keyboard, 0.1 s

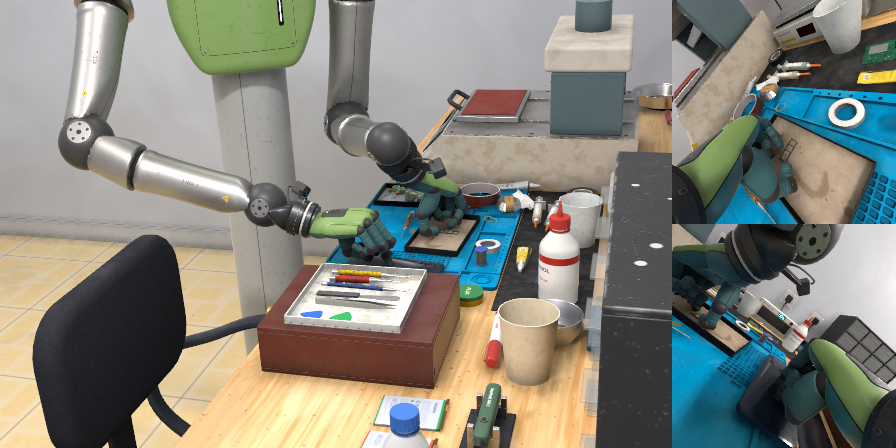R 40 624 1342, 55 83 -14, 80 -56 -21, 0, tips 21 44 80, 17 48 125, 6 44 74, -10 40 66, -22 39 60. L 148 647 1497, 1 100 0, -79 1 -61, 12, tips 17 -27 106, 18 -66 107, 6 -43 74, -10 -40 66, -21 -39 59. Camera 644, -3 38 92, 100 7 0

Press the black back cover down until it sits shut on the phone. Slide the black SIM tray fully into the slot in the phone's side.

R> r3 L> x6 thumb 0 -2 0 index 0 2 0
